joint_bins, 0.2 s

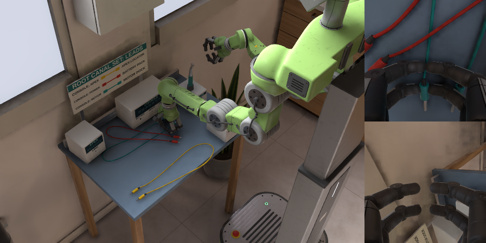R joints -4 -18 56 75 158 77 -6, 643 -158 190, 74 5 -67, -66 23 -72, 12, tips 18 -14 131, 18 14 131, -18 14 131, -18 -14 131. L joints -1 2 55 29 148 103 -32, 549 192 -3, 0 0 -100, 100 -1 0, 0, tips 18 7 130, 18 -6 130, -18 -13 129, -18 11 129. Torso joints 735. Base. Camera -427 1088 1445, 48 -49 -73, -71 -71 0

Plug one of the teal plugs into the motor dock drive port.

128 128 128 128 128 128 128 25 128 128 128 128 128 128 128 128 128 128 128 128 128 126 132 129 126 131 127 0 128 128 128 128 128 128 128 128 128 128 128 128 128 128 128 128
